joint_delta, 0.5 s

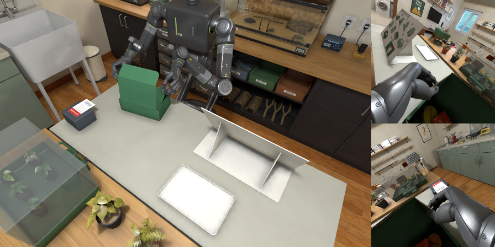R joints 30 21 -26 125 0 -76 103, 548 -122 969, 63 61 -48, 70 -71 0, 0, tips 17 39 124, 23 53 125, 6 52 125, -10 43 56, -22 42 51. L joints 39 21 -48 130 -23 -106 127, 502 117 969, 81 -34 -48, -38 -92 0, 0, tips 16 -40 124, 21 -55 126, 4 -53 125, -12 -61 120, -28 -51 109. Torso joints 249. Base. Camera 1176 644 1660, -58 -34 -75, -52 86 1

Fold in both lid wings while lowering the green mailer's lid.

R506454465498432457517500t500518492i498491496m500491495r500500500l500500500 L515452472463456470502500t500483493i499511496m500505497r500502501l500500500 B500500500
